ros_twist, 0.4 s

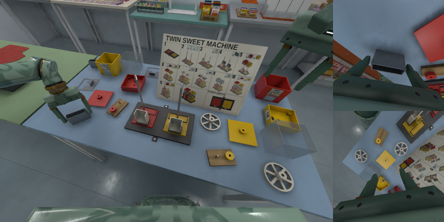R 420 -292 301, -1 1 -100, 72 69 0, 60. L 486 406 37, -36 -20 -91, 49 -87 0, 98. Base. Head 0 54. Camera 177 0 496, 59 0 -81, 0 -100 0

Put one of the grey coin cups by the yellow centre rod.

right_twist: {linear: {x: 0.000, y: 0.000, z: 0.000}, angular: {x: 0.00, y: 0.00, z: 0.00}}
right_gripper: {position: 0.060}
left_twist: {linear: {x: 0.000, y: -0.001, z: -0.001}, angular: {x: 0.00, y: 0.01, z: 0.00}}
left_gripper: {position: 0.069}
cmd_vel: {linear: {x: 0.000, y: 0.000}, angular: {z: 0.000}}
head: {pan: 0.00, tilt: 0.00}
